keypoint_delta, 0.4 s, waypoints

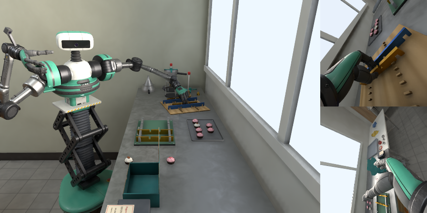R -502 164 1064, 100 4 8, 5 40 -92, 96, tips 15 -12 123, 21 106 124, 4 106 125, -13 107 122, -28 104 102. L 192 627 1778, 39 91 -15, -26 27 93, 6, tips 15 -37 124, 24 -56 125, 7 -58 125, -9 -40 58, -21 -41 53. Base. Camera 660, 0 35 94, 100 0 0

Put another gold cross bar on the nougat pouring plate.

R500500500 L500492499501499495499501505t502484493i498508497m499507497r499498498l500499499 B500500500
